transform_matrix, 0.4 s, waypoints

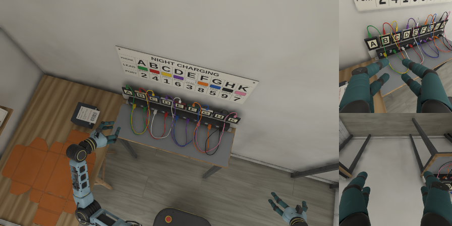R 390 -349 1056, 57 0 -82, 0 100 0, 112, tips 19 -66 131, 19 66 131, -19 66 131, -19 -66 131. L 501 497 1034, 77 -38 -51, -44 -90 -1, 26, tips 19 21 131, 19 -21 131, -19 -21 131, -19 21 131. Base. Camera 249 139 2227, 32 10 -94, 28 -96 0
right matrix: -0.821 0.000 0.570 0.390 0.000 1.000 0.001 -0.349 -0.570 0.001 -0.821 1.056; gripper: 0.112; thumb: 0.019 -0.066 0.131; index: 0.019 0.066 0.131; middle: -0.019 0.066 0.131; ring: -0.019 -0.066 0.131
left matrix: 0.454 -0.440 0.775 0.501 -0.229 -0.898 -0.376 0.497 0.861 -0.007 -0.508 1.034; gripper: 0.026; thumb: 0.019 0.021 0.131; index: 0.019 -0.021 0.131; middle: -0.019 -0.021 0.131; ring: -0.019 0.021 0.131
base: 0.000 0.000 0.000

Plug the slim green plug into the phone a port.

right matrix: -0.821 0.001 0.571 0.390 0.001 1.000 0.000 -0.349 -0.571 0.000 -0.821 1.056
left matrix: 0.430 -0.500 0.752 0.484 -0.249 -0.866 -0.434 0.495 0.868 -0.001 -0.497 1.037; gripper: 0.027; thumb: 0.019 0.022 0.131; index: 0.019 -0.022 0.131
